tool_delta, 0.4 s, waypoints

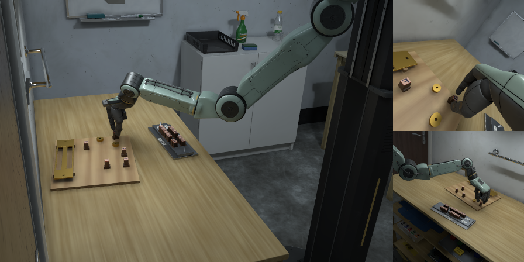R -280 723 1492, -3 100 6, -50 -6 86, 10, tips 19 35 149, 21 77 150, 9 52 83, -14 50 77. Base. Camera 774, 2 43 90, 100 -4 0

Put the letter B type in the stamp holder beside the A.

R499501485498503452501t500500500i500499500m500500504r501498503 B500500500
